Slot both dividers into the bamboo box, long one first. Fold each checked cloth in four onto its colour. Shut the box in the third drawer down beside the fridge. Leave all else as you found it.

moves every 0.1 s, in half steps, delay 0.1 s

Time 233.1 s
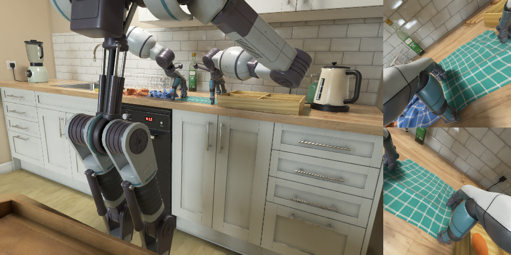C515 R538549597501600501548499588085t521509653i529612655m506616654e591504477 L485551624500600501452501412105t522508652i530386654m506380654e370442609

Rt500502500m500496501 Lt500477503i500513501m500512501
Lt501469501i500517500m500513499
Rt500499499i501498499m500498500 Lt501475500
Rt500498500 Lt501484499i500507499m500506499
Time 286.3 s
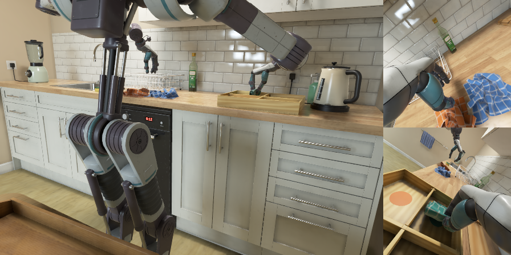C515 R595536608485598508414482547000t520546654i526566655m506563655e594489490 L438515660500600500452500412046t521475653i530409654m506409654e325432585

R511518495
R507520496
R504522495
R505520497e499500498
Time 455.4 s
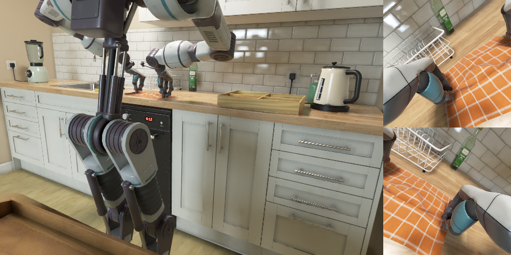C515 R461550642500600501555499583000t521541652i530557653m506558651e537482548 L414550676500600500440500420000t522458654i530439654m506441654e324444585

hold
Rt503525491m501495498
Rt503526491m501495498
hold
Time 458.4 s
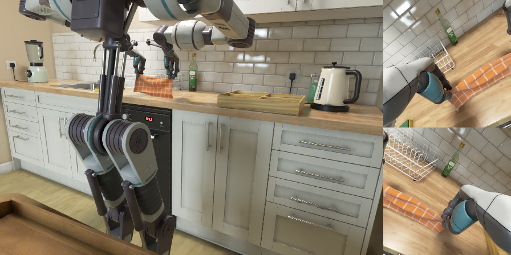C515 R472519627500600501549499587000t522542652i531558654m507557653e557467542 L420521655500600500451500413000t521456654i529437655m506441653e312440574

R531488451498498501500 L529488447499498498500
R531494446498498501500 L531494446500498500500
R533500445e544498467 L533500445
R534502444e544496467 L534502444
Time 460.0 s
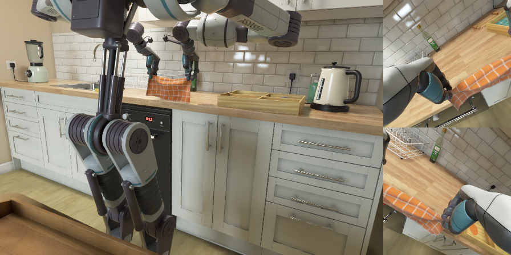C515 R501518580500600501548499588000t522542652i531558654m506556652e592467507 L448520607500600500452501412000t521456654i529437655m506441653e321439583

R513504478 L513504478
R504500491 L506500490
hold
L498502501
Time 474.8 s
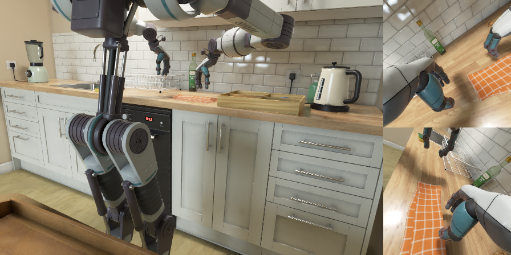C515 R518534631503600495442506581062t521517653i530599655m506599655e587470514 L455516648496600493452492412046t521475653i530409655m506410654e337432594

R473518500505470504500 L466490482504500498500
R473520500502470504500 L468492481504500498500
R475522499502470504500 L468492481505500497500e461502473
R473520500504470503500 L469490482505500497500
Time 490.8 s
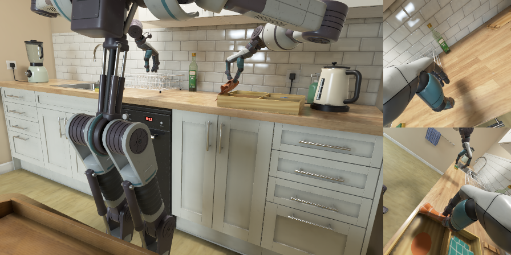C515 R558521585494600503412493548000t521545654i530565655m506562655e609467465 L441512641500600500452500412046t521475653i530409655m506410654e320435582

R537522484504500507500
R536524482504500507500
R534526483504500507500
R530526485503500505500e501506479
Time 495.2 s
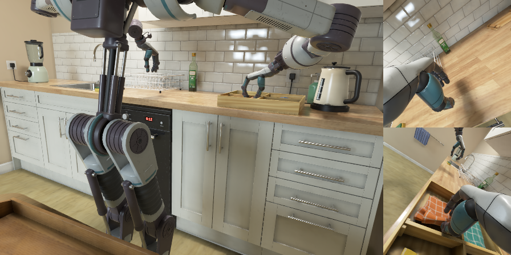C515 R581541576486598511420482557029t521533653i530583655m506583654e609474448 L441512641500600500452500412046t521475653i530409655m506410654e321435582

R503484501
R504482498
R505476497
R505470497499500498500
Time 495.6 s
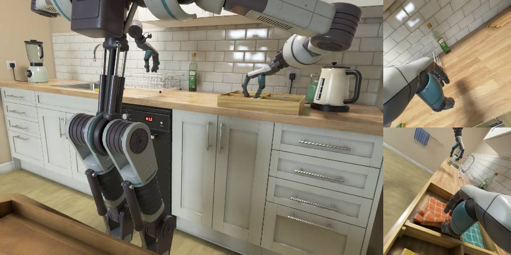C515 R581538576486598510420482557029t521533653i530583655m506582654e610473448 L441512641500600500452500412046t521475653i530409655m506410654e321435582

R502466499498500496500
R493458504494500492500
R488448508491500487500
R485440510487500484500
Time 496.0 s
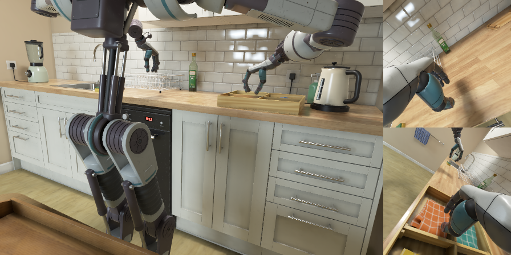C515 R582531575489599508420486558029t521533653i530583655m506582654e611469448 L442512641500600500452500412046t521475653i530409655m506410654e321435582

R483442511486500482500e507462530
R490464507492500488500
R496486502
hold
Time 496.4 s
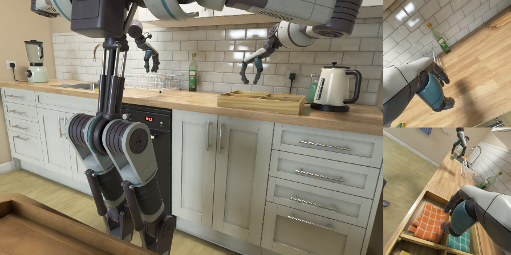C515 R579520577500600501419500558029t521533653i530583655m506582654e612463453 L441512641500600500452500412046t521475653i530409655m506410654e321435582

R502500499500500500500
hold
Rt518506501i501513501m500506502
Rt549529490i503543498m500527506
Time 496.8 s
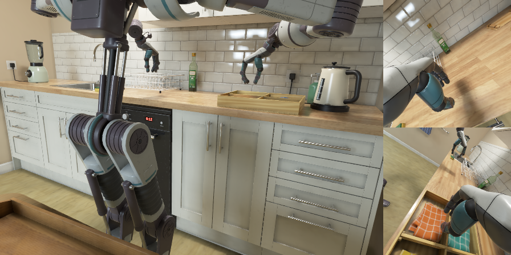C515 R579520577500600500419500558029t521533653i530583655m506582654e612463453 L442512641500600500452500412046t521475653i530409655m506410654e321435582

Rt561552472i506574481m500566499
Rt544569453i506571469m500592474
Rt504570445i504544473m501573467
Rt490543464i502518486
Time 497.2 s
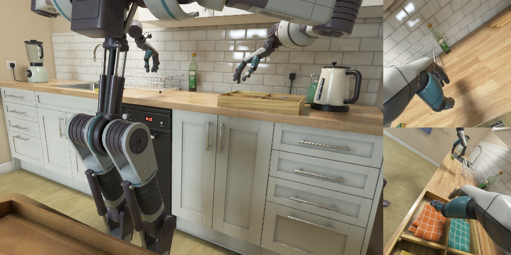C515 R579520577500600500419500558049t588582627i535654640m506650654e612463453 L441512641500600500452500412046t521475653i530409655m506410654e320435582

Rt485518488i501508492m501505495
Rt497498504i497493508m500488511
Rt495484512i489456529m499442526
Rt486468515i489414534m500391502
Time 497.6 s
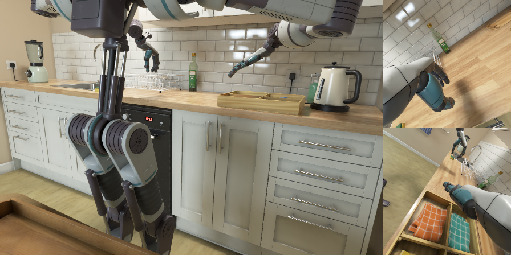C515 R579520577500600500419500558032t578624594i536672625m507681634e612463453 L441512641500600500452500412046t521475653i530409655m506410654e320435582

Rt469455510i494407519m502390455
Rt451452496i499433501m503434444
Rt454452496i501472496m502481464
Rt453449493i500491498m501497490
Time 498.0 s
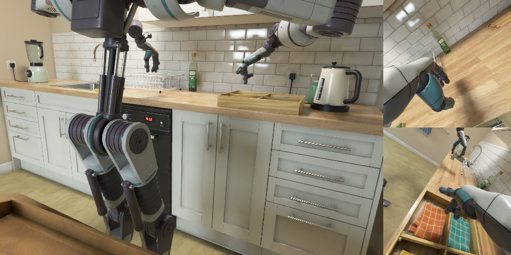C515 R579520577500600500419500558000t579606607i525577658m508557608e612463453 L441512641500600500452500412046t521475653i530409655m506410654e320435582

Rt458451489i499496499m500499493
R501500502t462453488i499494499m500500494
R505500502500504500500t463454489i499494498
R512500501500510500500t463453488i498494498
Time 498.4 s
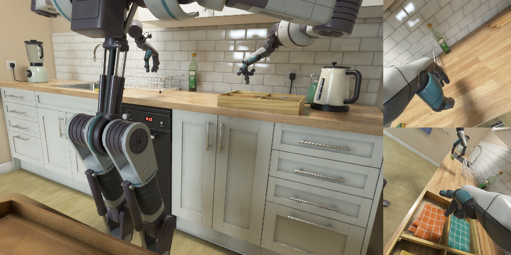C515 R579520577500600500419500558000t573604613i523574657m508554594e612463453 L441512641500600500452500412046t521475653i530409655m506410654e320435582

R521500502501518502500t461451488
R531502504504524503500t463453489i497497498
R538502503504528503500t464453489i496497498
R539502505503530501500t462450489
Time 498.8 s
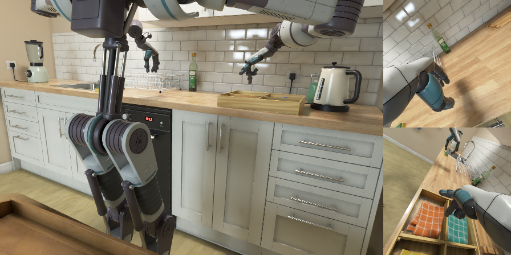C515 R583520578499600501427498568000t576605610i524573657m508554593e612463450 L441512641500600500452500412046t521475653i530409655m506410654e320435582

R539502505503530501500t458448494i495498498
R539504505504530500500t457446494i495498498
R537502506504532500500t458447496i495499498
R537502506504532500500t458447495i496499499e502488479
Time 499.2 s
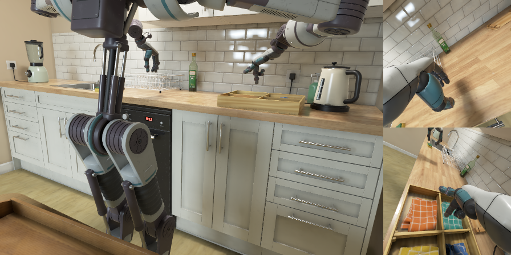C515 R592520579498600503444496583000t581607604i524572657m509554593e612462445 L441512641500600500452500412046t521475653i530409655m506410654e320435582

R539504505504530500500t458446494
R541506506504530500500t456445494i496500499
R541508506505530502500t456445493i497500499
R543514505505530502500t457446494
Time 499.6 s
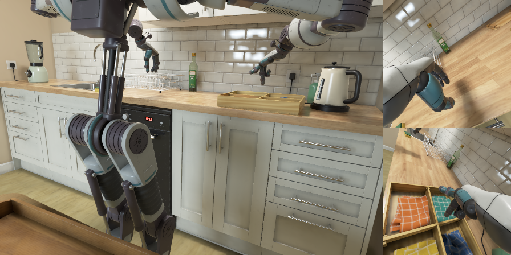C515 R600521581498600506465494593000t581607604i524572657m509554593e613460442 L441512641500600500452500412046t521475653i530409655m506410654e320435582

R546520506504530500500t457446494
R547524508504530498500t456445493i498501499
R547528508505532497500t454444492i498501499
R545528509506530499500t454444492i498501499
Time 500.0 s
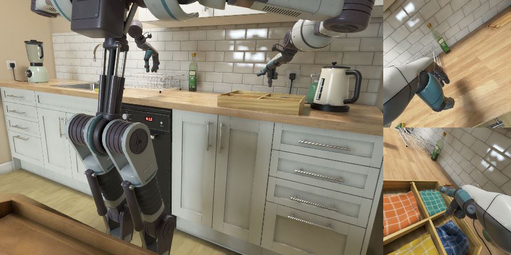C515 R610525582499600509487491599000t581607604i524572657m509554593e612461439 L441512641500600500452500412046t521475653i530409655m506410654e320435582

R545526509506528499500t455445493
R542524508505528497500t453444492
R531520504504522498500t455445493i499501499e499500498
R520512503504512498500t453444492
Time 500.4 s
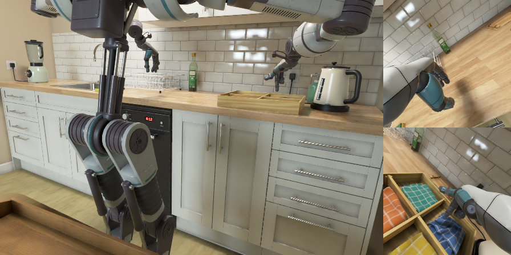C515 R620531584501599513509487599000t581607604i524572657m509554593e612463439 L441512641500600500452500412046t521475653i530409655m506410654e320435582

Rt453443492
R500504500500502500500t454444492
Rt454445493
Rt454445493
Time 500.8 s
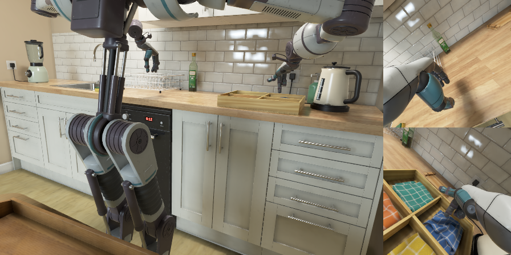C515 R623532585502599514515486598000t581607604i524572657m509554593e612463439 L441512641500600500452500412046t521475653i530409655m506410654e321435582

Rt454445493
R500504500t454444492i500501499
R497508499t453445493
R495514496t454445493
R493518495t453445493
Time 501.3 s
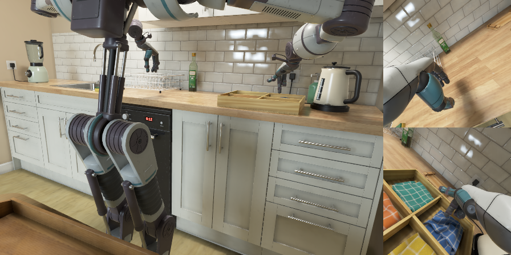C515 R622533585502599514515486598000t581607604i524572657m509554593e612463439 L441512641500600500452500412046t521475653i530409655m506410654e320435582

R492522493t452443491
R490524494t451443492
R493526495t453445493
R494526496t456446491
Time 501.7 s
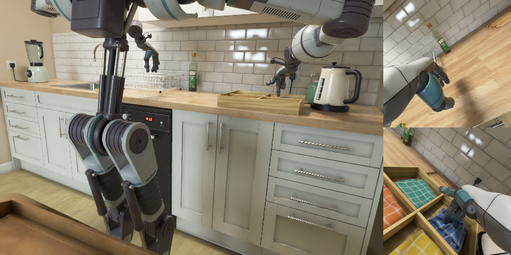C515 R621537583502599514515486598000t579606606i524572657m509554593e612464438 L441512641500600500452500412046t521475653i530409655m506410654e320435582

R496524497t458446485i499500499
R499526498t459449489i500498499
R502526499t455448493i500498499
R500524500t452446494i500498499
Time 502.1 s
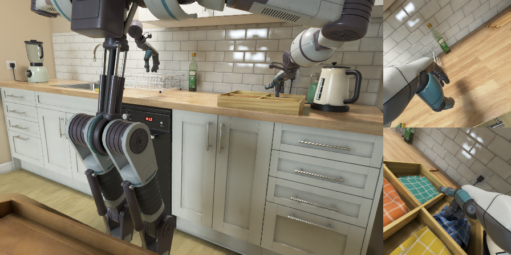C515 R620543583502599514515486598000t581607604i524572657m509554593e611466438 L441512641500600500452500412046t521475653i530409655m506410654e320435582

R500516500t452448496i500497499
R502512499t454450495i501495498
R502506499t458452489i501493498
R500502500t459453488i501494499
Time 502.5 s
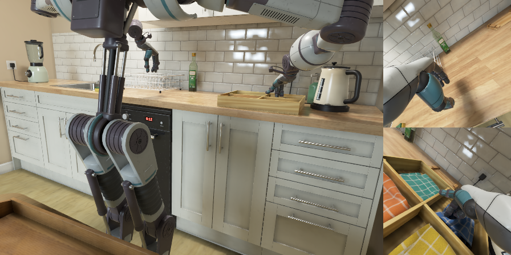C515 R620547583502599514515486598000t574604612i524571657m509554593e611468439 L441512641500600500452500412046t521475653i530409655m506410654e320435582

Rt458452488
Rt458452488
Rt458452487i501494498
Rt460454489i501491498
R501500502t460455490i501492498
R503500505t458453488i501494499
R505500509t459455490i501494498
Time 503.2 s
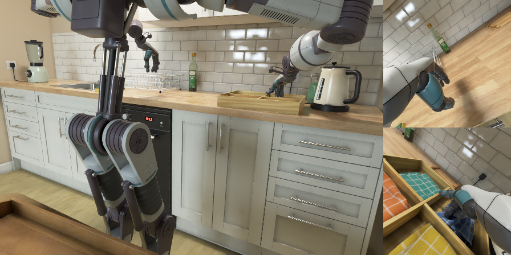C515 R620547583502599514515486598000t573604612i524569656m509554593e611468439 L441512641500600500452500412046t521475653i530409655m506410654e320435582

R506500512t460455488i501491498
R506500515t458453488i502490497
R507500514t459455490i501494498
R508500516t460455488i501493498
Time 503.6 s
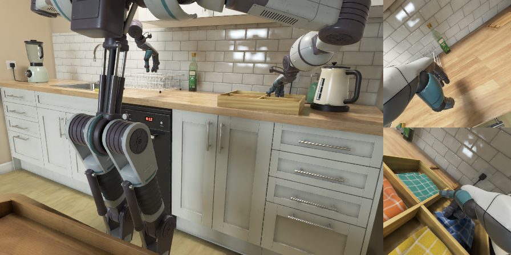C515 R621547585502599514515486598000t572603613i525567656m509554593e611469441 L441512641500600500452500412046t521475653i530409655m506410654e321435582

R508500516t461455488i501492498e500496518
R508500516t458453488
R508500516t460455490
R505504513t458453488i501494498
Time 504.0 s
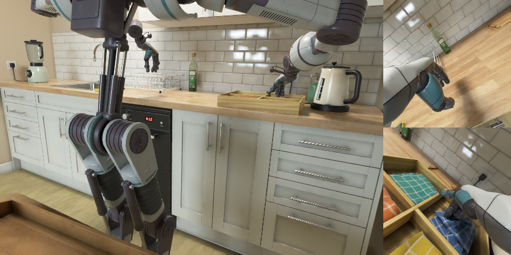C515 R623547589502599514515486598000t573603613i524568656m509554593e611469446 L441512641500600500452500412046t521475653i530409655m506410654e321435582

R506500512t460455489i501495499
R507498510t460455489i501493498
R504500507t458453488i501492498
Rt457453488i501494499
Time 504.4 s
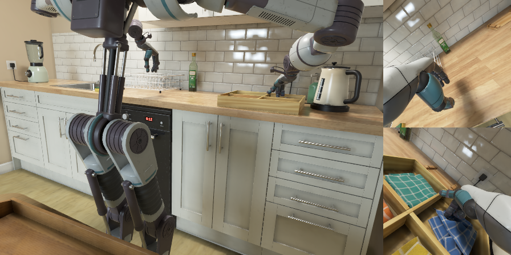C515 R624547591502599514515486598000t574603612i524568656m509554593e611469448 L441512641500600500452500412046t521475653i530409655m506410654e321435582

Rt460455489i501495499
Rt458453487i501494498
Rt458453488i501492498
Rt459453487
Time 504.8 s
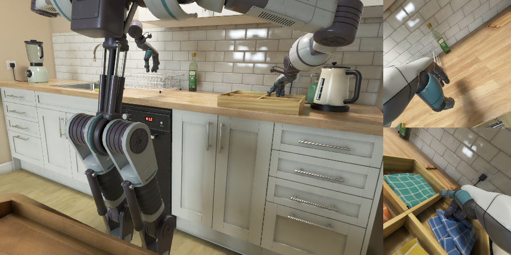C515 R624547592502599514515486598000t572603614i524569656m509554593e611469448 L441512641500600500452500412046t521475653i530409655m506410654e321435582

Rt461455489i501494499
Rt460454488i501494499
Rt460455489i501492498
Rt459455490i501494498
Rt460454489i501493498
